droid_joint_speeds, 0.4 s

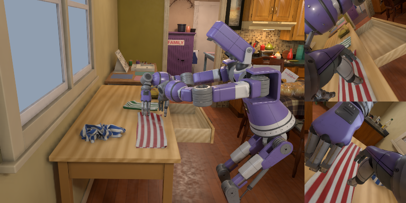R joints 100 18 -53 45 92 -83 -69, 635 -83 902, -1 5 -100, 3 100 5, 67, tips 15 6 124, 21 88 126, 4 88 125, -13 89 121. L joints 113 19 -91 81 106 -51 -34, 526 -85 903, 0 -5 -100, -4 100 -5, 67, tips 15 -6 124, 21 -88 126, 4 -88 125, -12 -89 121. Torso joints 390. Base. Camera 645 1430 1450, -2 -95 -30, -100 2 2

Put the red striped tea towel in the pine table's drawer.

[0.00, 0.00, 0.00, 0.01, 0.00, 0.00, 0.00, 0.29, 0.000, 0.000, 0.000, 0.000, 0.000, 0.000, 0.000, 0.000, 0.000, 0.000, 0.000, 0.000, 0.00, 0.00, 0.00, 0.01, 0.00, 0.00, 0.01, 0.29, 0.000, 0.000, 0.000, 0.000, 0.000, 0.000, 0.000, 0.000, 0.000, 0.000, 0.000, 0.000, 0.000, 0.062, 0.066, 0.000]
